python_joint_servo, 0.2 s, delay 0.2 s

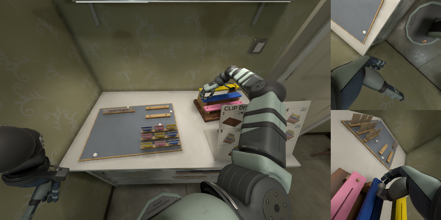R joints 124 54 7 47 -8 -75 -98, 511 -520 126, 1 -2 -100, 48 88 -1, 26, tips 12 20 105, 20 58 106, 5 59 106, -8 34 53. L joints 162 23 41 133 70 -51 -32, 265 248 226, -71 44 -55, -62 0 79, 81, tips 13 10 103, 18 -89 104, 3 -90 105, -11 -90 102. Torso joints 713. Base. Head -26 47. Camera 126 -36 606, 61 -29 -73, -43 -90 0
right.servo_j([2.157, 0.943, 0.130, 0.827, -0.133, -1.304, -1.705])
right.gripper.move(0.026)
right.move_thumb(0.012, 0.020, 0.105)
right.move_index(0.020, 0.058, 0.106)
right.move_middle(0.005, 0.059, 0.106)
right.move_ring(-0.008, 0.034, 0.053)
left.servo_j([2.830, 0.407, 0.709, 2.325, 1.225, -0.889, -0.554])
left.gripper.move(0.081)
left.move_thumb(0.013, 0.010, 0.103)
left.move_index(0.018, -0.089, 0.104)
left.move_middle(0.003, -0.090, 0.105)
left.move_ring(-0.011, -0.090, 0.102)
torso.move(0.713)
base.move(0.000, 0.000, 0.000)
head.move(-0.449, 0.821)

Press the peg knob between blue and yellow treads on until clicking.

right.servo_j([2.174, 0.935, 0.126, 0.826, -0.128, -1.313, -1.696])
right.move_ring(-0.008, 0.034, 0.055)
